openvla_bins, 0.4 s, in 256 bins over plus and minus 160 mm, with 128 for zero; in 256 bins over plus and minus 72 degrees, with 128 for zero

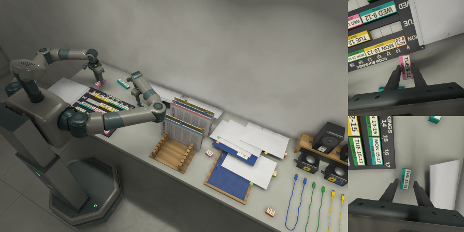R -241 -112 1797, 3 57 82, 62 -66 44, 54. L -590 -274 1889, -2 63 78, -80 -48 37, 35. Base. Camera 1387, 2 -63 -77

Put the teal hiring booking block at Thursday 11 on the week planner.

127 128 127 124 126 129 107 109 164 98 127 166 174 50 128 128 128
